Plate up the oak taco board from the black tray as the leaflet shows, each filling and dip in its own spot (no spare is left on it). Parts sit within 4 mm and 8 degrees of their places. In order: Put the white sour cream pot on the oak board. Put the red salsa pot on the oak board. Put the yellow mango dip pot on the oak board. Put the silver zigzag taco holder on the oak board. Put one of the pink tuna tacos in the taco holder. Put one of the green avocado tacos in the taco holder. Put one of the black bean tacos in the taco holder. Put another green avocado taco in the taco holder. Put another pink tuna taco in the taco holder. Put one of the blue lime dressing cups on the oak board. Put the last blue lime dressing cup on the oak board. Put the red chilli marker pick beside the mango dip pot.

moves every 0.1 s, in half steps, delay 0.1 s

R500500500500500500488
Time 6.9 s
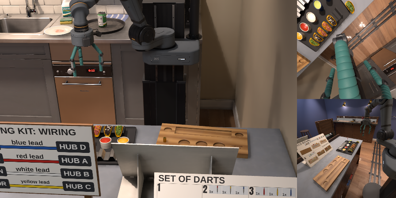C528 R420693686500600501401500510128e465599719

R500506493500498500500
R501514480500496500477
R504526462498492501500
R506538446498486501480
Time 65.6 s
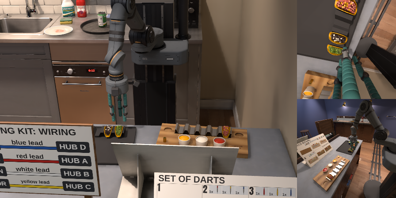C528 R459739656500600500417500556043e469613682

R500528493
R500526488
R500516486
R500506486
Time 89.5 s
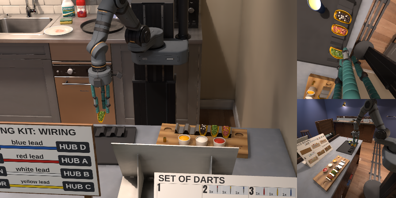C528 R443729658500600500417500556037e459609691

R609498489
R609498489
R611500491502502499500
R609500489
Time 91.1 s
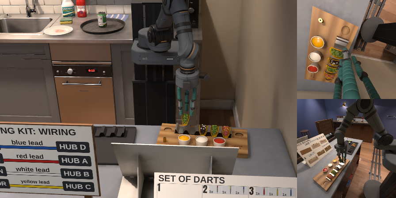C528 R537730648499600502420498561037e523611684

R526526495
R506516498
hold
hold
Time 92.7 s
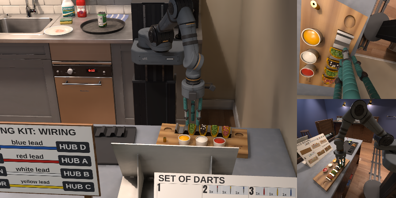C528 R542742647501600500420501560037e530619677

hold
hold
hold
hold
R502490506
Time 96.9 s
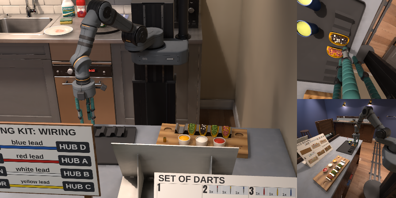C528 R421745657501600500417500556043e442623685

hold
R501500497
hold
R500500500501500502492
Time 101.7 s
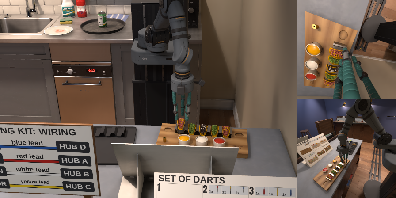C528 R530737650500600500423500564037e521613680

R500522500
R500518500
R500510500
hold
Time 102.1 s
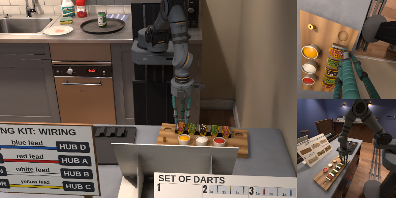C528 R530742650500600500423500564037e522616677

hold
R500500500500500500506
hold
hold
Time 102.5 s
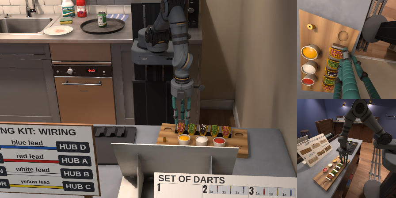C528 R530742650500600500423500564040e522616677

hold
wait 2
R500490507
R500480512500500500513
R491468508
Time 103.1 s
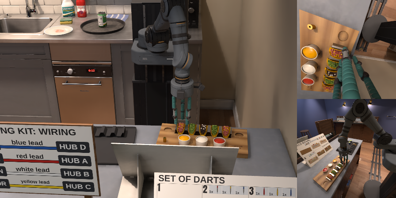C528 R530742651500600500424500564043e522616678

R477464501
R443472489500498500500
R413486480
R399496477499500498500
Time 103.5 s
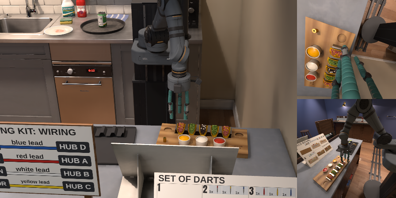C528 R525735651500600499423500564056e516611682

R398498475497500499500
R398498475498498501500
R399500477
R398500478498498501500
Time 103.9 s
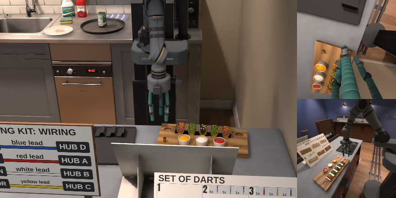C528 R502734646500600498422501563056e500611680

R397500476
R397500476498498501500
R398500478498498501500
R399500477498498501500
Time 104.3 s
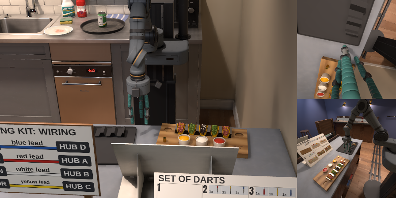C528 R480734641500600498421502562056e485613678

R398498475
R398498475497498502500
R398500475
R398500478
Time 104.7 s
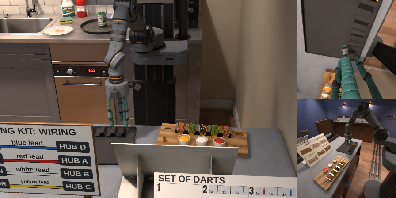C528 R458734636500600497421502561056e470617677

R398498478498498501500
R398498475
R398500475496498500500
R399500477
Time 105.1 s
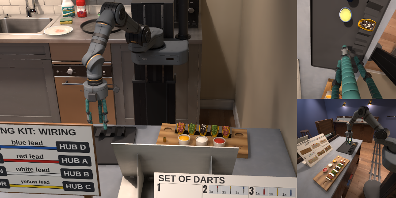C528 R435734631500600496420502560056e456624677

R399500477
R409504477498498501500
R422508481497498502500
R445510485
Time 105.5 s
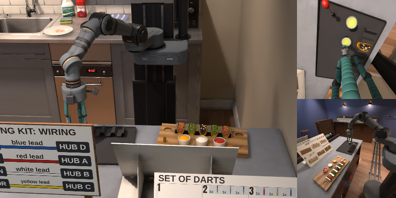C528 R414734627500600495419503559056e443636676

R466510488
R484506494
hold
hold
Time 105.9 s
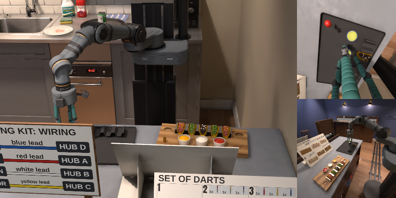C528 R405736625500600494419503559056e437643675

R499510498498498501500
R499522498
R499530498
R499532498
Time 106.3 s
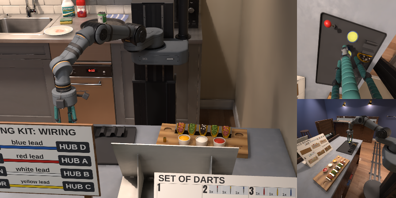C528 R405738625499600494418503558056e437644675

R500528500
R500520500
R500512500
hold
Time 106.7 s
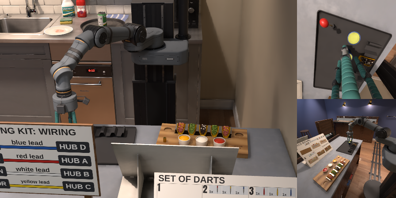C528 R405744625499600494418503558056e437647674

hold
R500498500500500500478
hold
hold
hold
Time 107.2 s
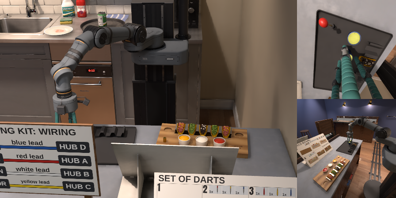C528 R405745625499600494418503558056e437648674

hold
hold
hold
hold
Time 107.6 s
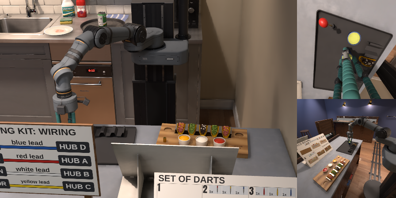C528 R405745625499600494418503558039e437648674

R500500500500500500493
hold
hold
hold
R500484500
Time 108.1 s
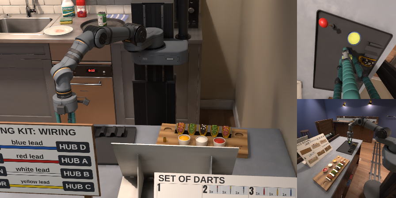C528 R405745625499600494418503558038e437648674

R501464502
R513440501
R531428504
R563436502
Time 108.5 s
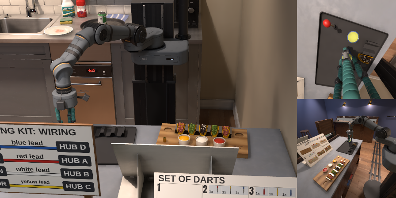C528 R406737625499600493418503558038e438642675

R590454504
R608474505
R610488505
R610496505
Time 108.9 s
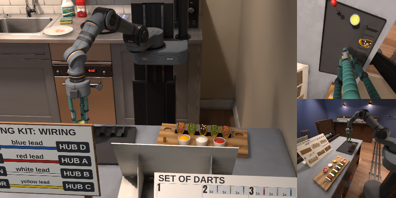C528 R423727625499600493418503558038e450627677

R608498505
R610498505
R610496505502500499500
R609496506
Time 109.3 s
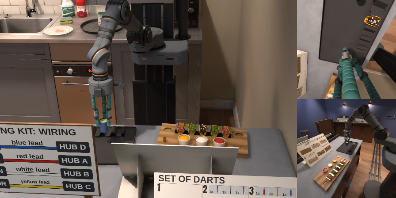C528 R447726626499600493418503558038e465619677

R608498505
R609498503
R610498505502500499500
R610496505
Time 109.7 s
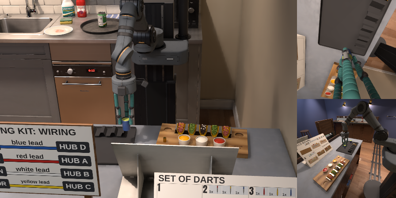C528 R471726627499600493418503558038e480615677

R609496506
R608496505
R608498505
R609498503
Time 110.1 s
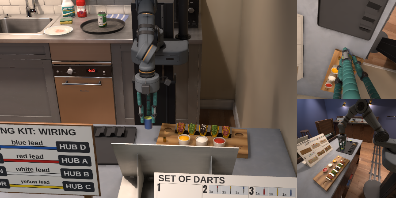C528 R495725627499600494419503558038e495613677

R609498503
R609498503
R609496506
R610496505
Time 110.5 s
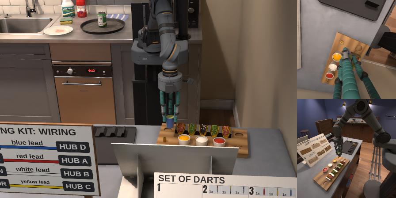C528 R519725628499600494419503558038e511614678

R609496503
R609498503
R608498505
R608498505
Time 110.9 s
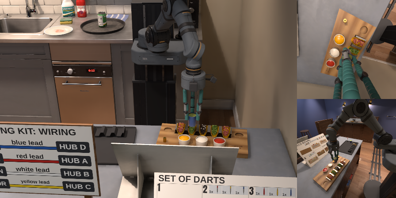C528 R540724629499600494419503558038e526616679

R609496503
R609496503
R609498503
R609508503
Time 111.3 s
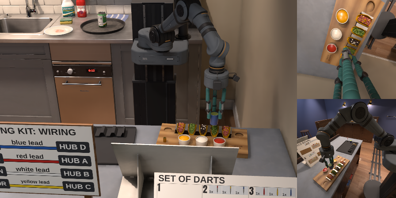C528 R564723629499600494419502558038e541622679

R605518504
R585538503
R560552502
R532548498
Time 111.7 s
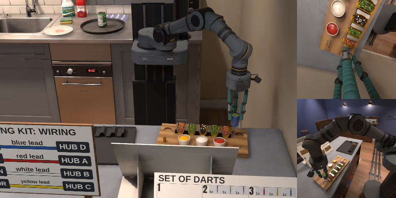C528 R588728630498600494419502558038e556634679

R509534496
R499518498
hold
R500500500
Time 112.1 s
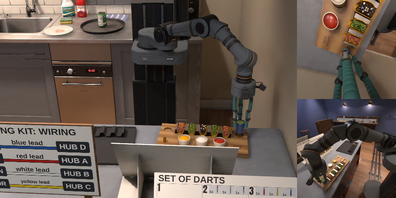C528 R593736630499600493419503558038e559640678

hold
hold
R499510498
R499522498
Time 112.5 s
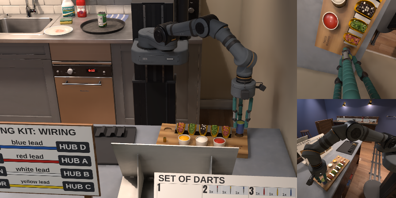C528 R593736630499600493419503558038e559640678

R500526500
R502520499
R500512500
hold
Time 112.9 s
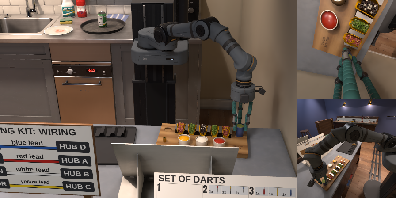C528 R593741630499600493419503558038e560643677

hold
hold
R500500500500500500514
hold
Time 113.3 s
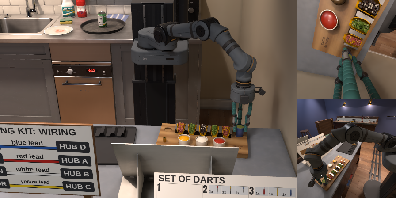C528 R593741630499600493419503558038e560643677

hold
hold
hold
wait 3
R498484501
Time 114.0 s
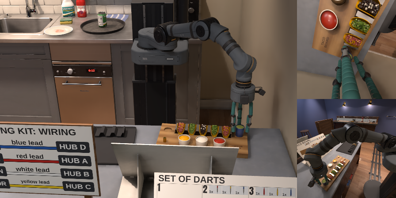C528 R593741630499600493419503558052e560643677

R493468500500500500504
R465462497
R433468496
R409480495
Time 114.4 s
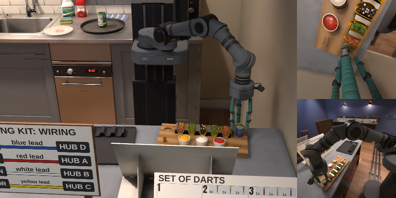C528 R590736630499600493418503558056e557638678

R399490494
R396496493
R394500494
R394502494
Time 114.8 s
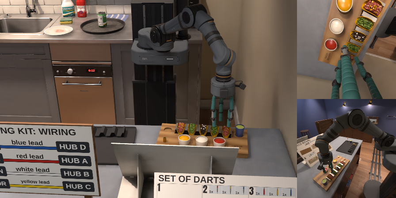C528 R569733629500600493419504558056e543627677

R393502493
R393502493
R394502494
R394500494
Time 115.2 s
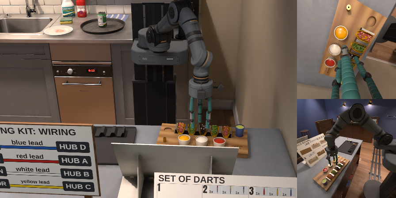C528 R545733627500600493418504558056e528622675

R394502494
R393502493
R393502493
R394500494
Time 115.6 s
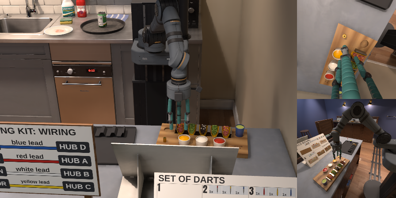C528 R522734626500600493418504558056e513619673

R396500493
R395502492
R393502493
R394502494
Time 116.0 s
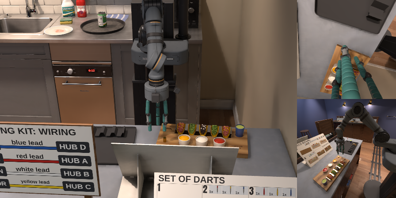C528 R499734625500600494418503558056e498619672

R394502494
R394502494
R395500492
R395500492
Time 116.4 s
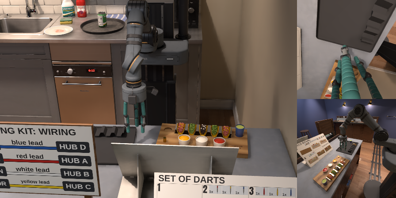C528 R476734624500600494418503558056e482620671

R394502494
R394502494
R396502493
R405502492
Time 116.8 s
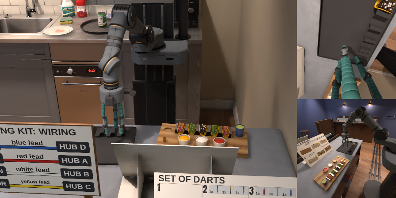C528 R453735623500600494418503558056e467625672

R420502494
R442500495
R462500496
R482500497
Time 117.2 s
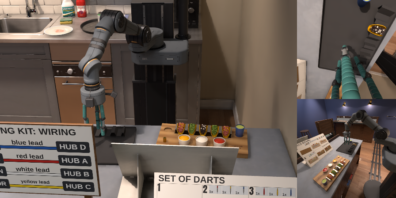C528 R435735622500600494419503558056e456630672

hold
hold
hold
hold
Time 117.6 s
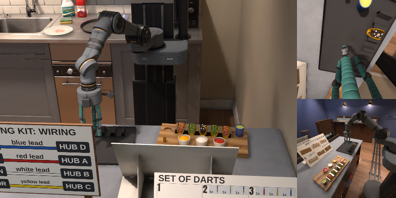C528 R432735622499600494419503558056e455631672

hold
B500492500
B500479500
B501464500
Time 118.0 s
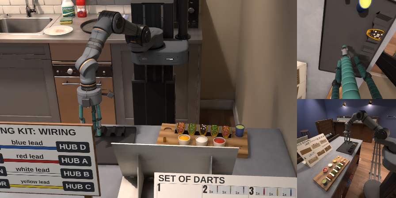C528 R431735622499600494418503558056e454631672

B501452499
B500444499
B500442500
B500444500
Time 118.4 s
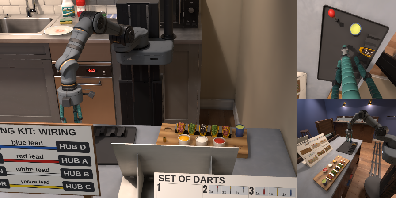C528 R409735624499600494419503558056e434631674

B500450500
B500461500
B500474500
B500489500
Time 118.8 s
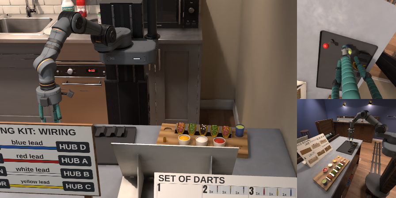C528 R388735626500600494419503558056e412631676

hold
hold
hold
hold
